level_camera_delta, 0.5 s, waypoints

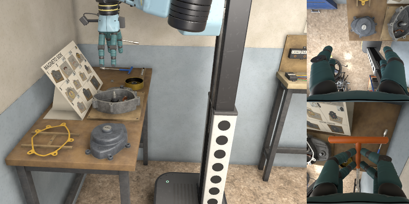R -245 408 1559, -19 98 -4, -10 3 100, 6, tips 19 -10 130, 19 13 131, -19 12 131, -19 -11 130. L -137 286 857, 0 100 0, 6 0 100, 112, tips 19 66 131, 19 -66 131, -19 -66 131, -19 66 131. Base. Camera 1520, 0 47 88, 100 0 0

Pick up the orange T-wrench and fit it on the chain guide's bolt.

R475544348480445546494t500515492i500474486m500474486r500522488 L500500499 B500500500
